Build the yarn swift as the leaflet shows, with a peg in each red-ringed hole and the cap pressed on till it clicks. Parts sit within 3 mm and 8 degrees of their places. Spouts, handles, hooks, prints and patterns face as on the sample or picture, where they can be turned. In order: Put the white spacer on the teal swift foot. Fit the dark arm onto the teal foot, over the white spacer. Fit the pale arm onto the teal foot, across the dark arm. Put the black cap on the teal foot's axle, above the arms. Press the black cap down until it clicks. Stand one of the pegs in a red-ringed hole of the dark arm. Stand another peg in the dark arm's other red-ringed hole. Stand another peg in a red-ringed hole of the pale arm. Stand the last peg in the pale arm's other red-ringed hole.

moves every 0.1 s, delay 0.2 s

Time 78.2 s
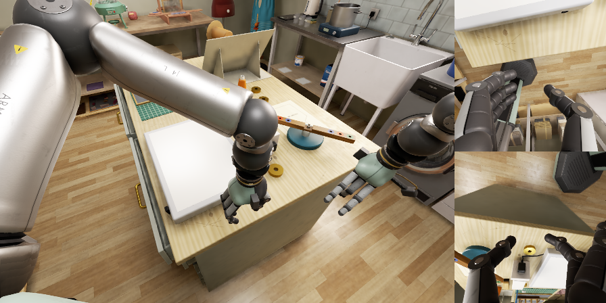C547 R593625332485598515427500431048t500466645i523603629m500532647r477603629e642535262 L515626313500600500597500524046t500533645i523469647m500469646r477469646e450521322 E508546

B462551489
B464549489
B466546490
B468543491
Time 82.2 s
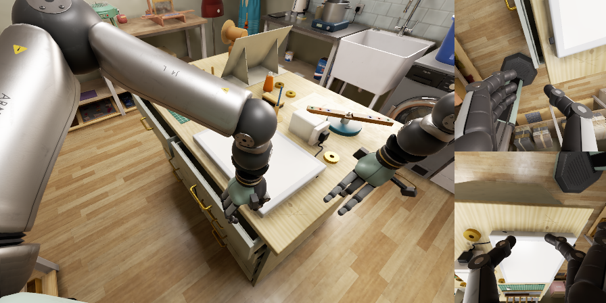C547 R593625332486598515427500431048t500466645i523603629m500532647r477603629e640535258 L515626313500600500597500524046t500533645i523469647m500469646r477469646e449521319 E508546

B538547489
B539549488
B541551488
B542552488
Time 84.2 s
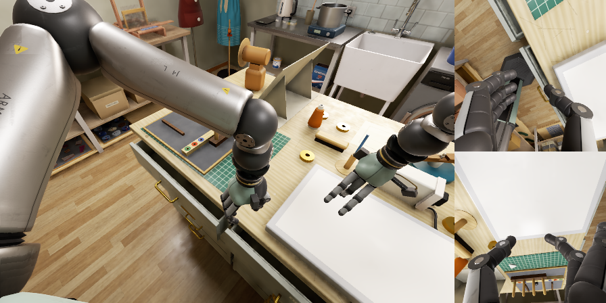C547 R593625332486598515427500431048t500466645i523603629m500532647r477603629e641535257 L515626313500600500597500524046t500533645i523469647m500469646r477469646e450521318 E508546

B542552487
B541551488
B540549488
B538547489
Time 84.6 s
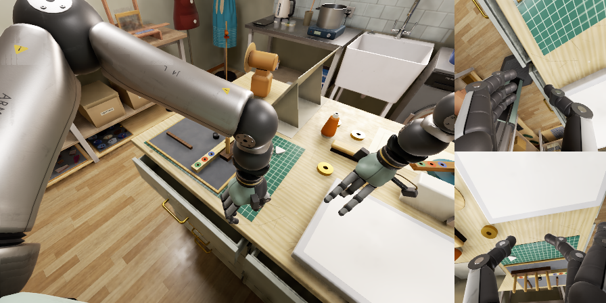C547 R593625332486598515427500431048t500466645i523603629m500532647r477603629e639535259 L516626313500600500597500524046t500533645i523469647m500469646r477469646e448521320 E508546

B536545489
B535543490
B533542490
B531540491
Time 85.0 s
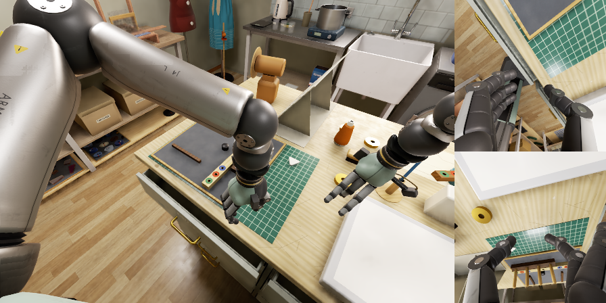C547 R593625332486598515427500431048t500466645i523603629m500532647r477603629e641535257 L516626313500600500597500524046t500533645i523469647m500469646r477469646e450521318 E508546

B529537491
B528534492
B526531493
B523529493
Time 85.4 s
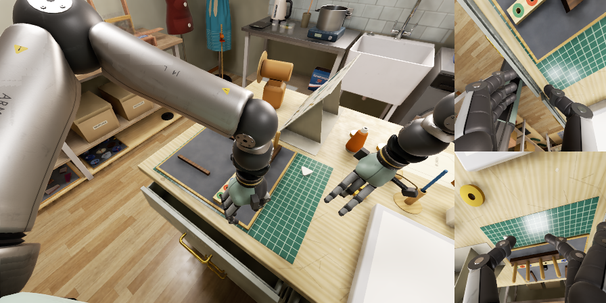C547 R593625332486598515427500431048t500466645i523603629m500532647r477603629e641535257 L516626313500600500597500524046t500533645i523469647m500469646r477469646e450521319 E508546

B521526493
B518523494
B516520496
B513517496
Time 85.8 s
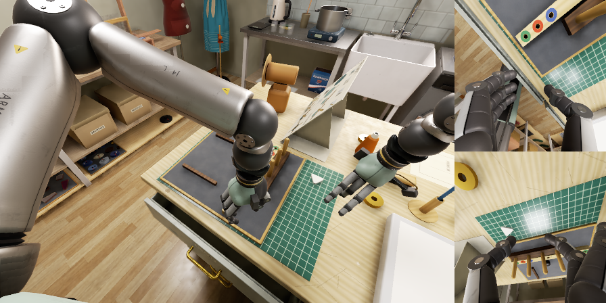C547 R593625332486598515427500431048t500466645i523603629m500532647r477603629e640535257 L516626312500600500597500524046t500533645i523469647m500469646r477469646e449521319 E508546

B511514497
B509511497
B506508498
B503504499
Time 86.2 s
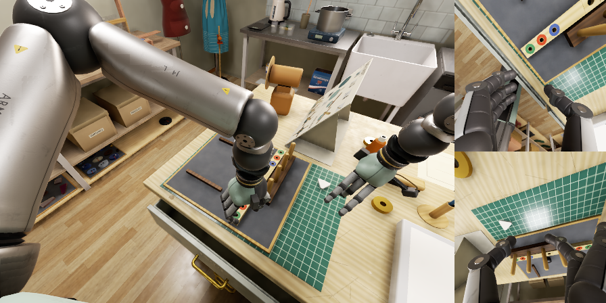C547 R593625332486598515427500431048t500466645i523603629m500532647r477603629e640535258 L516626312500600500597500524046t500533645i523469647m500469646r477469646e449521320 E508546

hold
hold
hold
hold
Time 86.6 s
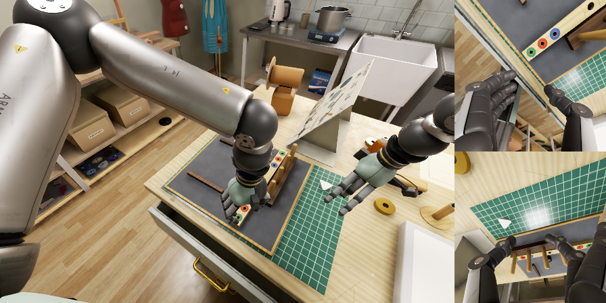C547 R593625332486598515427500431048t500466645i523603629m500532647r477603629e639535258 L515626312500600500597500524046t500533645i523469647m500469646r477469646e448521320 E508546

hold
R488500506m500499500
R478500512
R470501516
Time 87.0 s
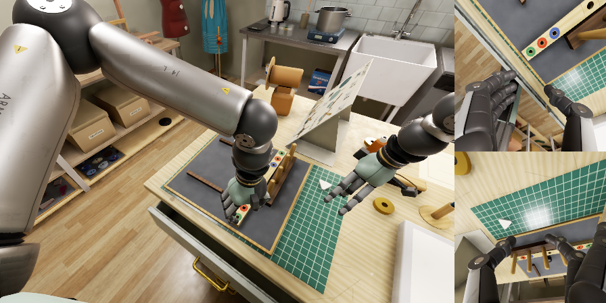C547 R593625333485598515427500431048t500466645i523603629m500532647r477603629e638535259 L515626313500600500597500524046t500533645i523469647m500469646r477469646e447521321 E508546

R465501519500501500500
R461502522
R457502524500501500500e469494539
R455502525
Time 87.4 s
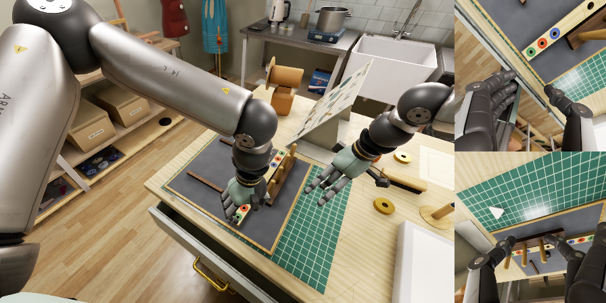C547 R580626341486598515427500432048t500466645i523603629m500532647r477603629e632534270 L515626313500600500597500524046t500533645i523469647m500469646r477469646e448521321 E508546

R456502525
R456503525501501500500
R457503525
R457504525500501500500
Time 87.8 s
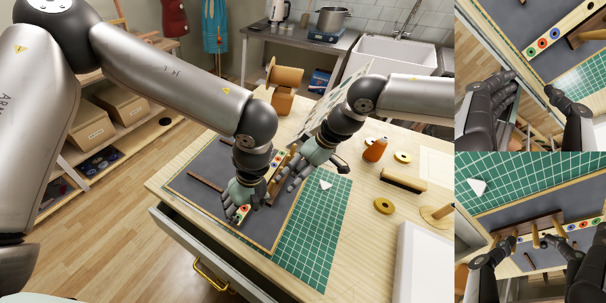C547 R561628352486598515426500433048t500466645i523603629m500532647r477603629e618532286 L515626313500600500597500524046t500533645i523469647m500469646r477469646e448521320 E508546

R456507524500501500500
R456509524e455509526
R458513524501501500500e454510523
R463517521
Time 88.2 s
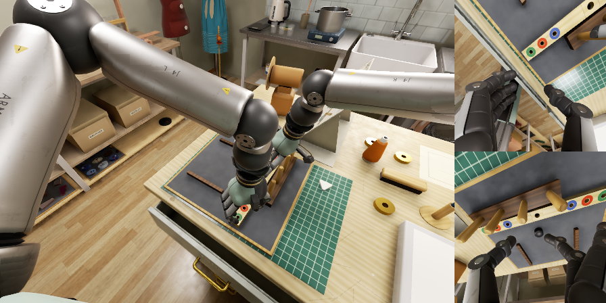C547 R542631364486598515425500434048t500466645i523603629m500532647r477603629e601535299 L515626313500600500597500524046t500533645i523469647m500469646r477469646e448521320 E508546

R467521518
R476523513500501500500
R485523508
R493521504
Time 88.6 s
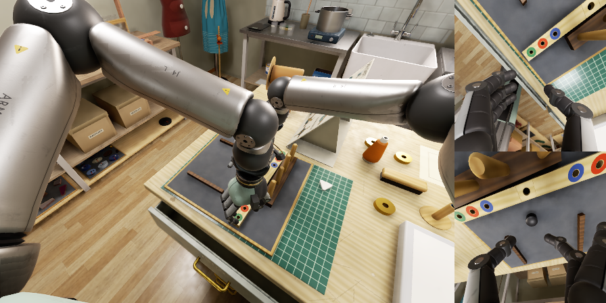C547 R527639373487598515424500434048t500466645i523603629m500532647r477603629e583541307 L516626312500600500597500524046t500533645i523469647m500469646r477469646e448521320 E508546

R497517501
R499509499
hold
hold
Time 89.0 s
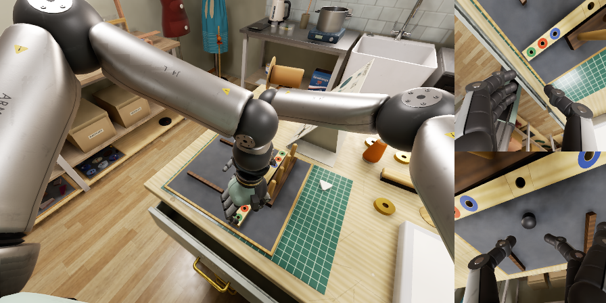C547 R523648375487598515424500435048t500466645i523603629m500532647r477603629e576548309 L516626312500600500597500524046t500533645i523469647m500469646r477469646e448521320 E508546

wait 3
R501499498
R502499498
R502499498
hold
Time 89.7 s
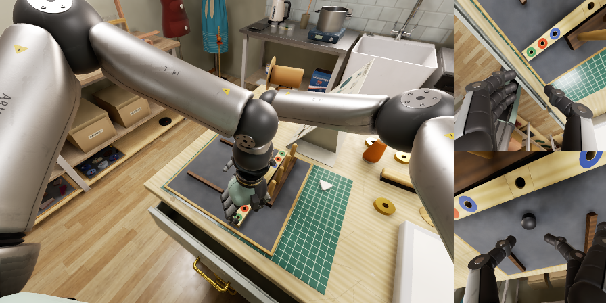C547 R523648375487598516424500435048t500466645i523603629m500532647r477603629e576548309 L516626312500600500597500524046t500533645i523469647m500469646r477469646e448521320 E508546

hold
hold
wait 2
R500507498
R501516497
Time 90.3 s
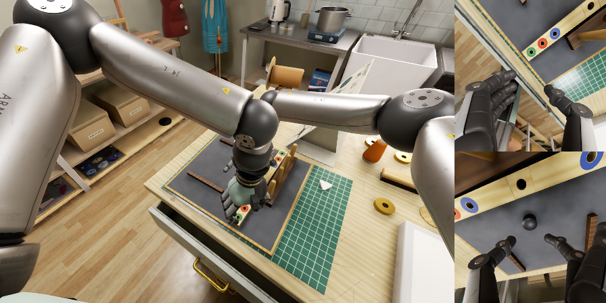C547 R524648375487598516424500435048t500466645i523603629m500532647r477603629e577548309 L516626312500600500597500524046t500533645i523469647m500469646r477469646e448521320 E508546

R501520497
R501519498
R500516498
R500510499
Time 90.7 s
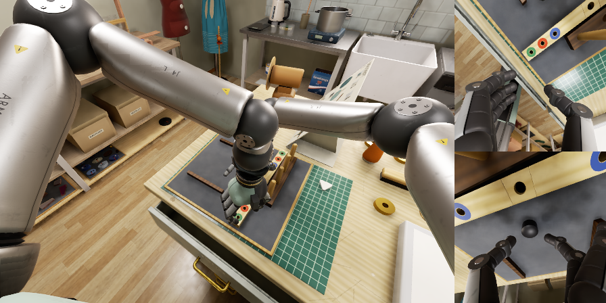C547 R524655374487598516424500435048t500466645i523603629m500532647r477603629e576552310 L516626312500600500597500524046t500533645i523469647m500469646r477469646e448521320 E508546

R500504499
R500501498
hold
hold
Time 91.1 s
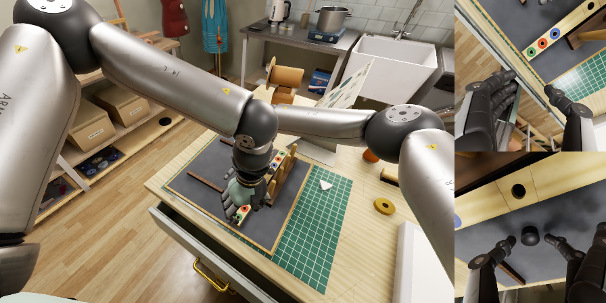C547 R524659374487598516424500435048t500466645i523603629m500532647r477603629e575555310 L516626312500600500597500524046t500533645i523469647m500469646r477469646e448521320 E508546

hold
Rt500504500m500496500
Rt500506500m500495500
Rm500494500
Rt500506500m500494500
Rt500506500m500494500
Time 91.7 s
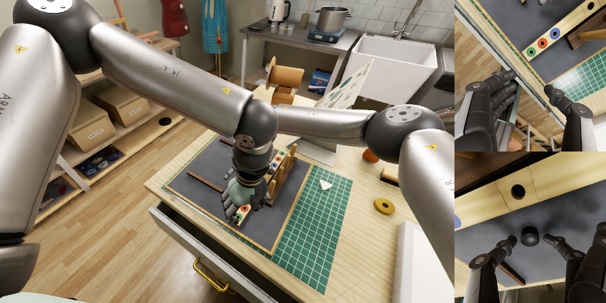C547 R524659374487598516424500435043t500469645i523603629m500529647r477603629e575555310 L516626312500600500597500524046t500533645i523469647m500469646r477469646e448521320 E508546

Rt500506500m500494500
Rt500506500m500494500
Rt500507498i500499501m500491497r500499501
Rt500518493i500495504m500473488r500495504
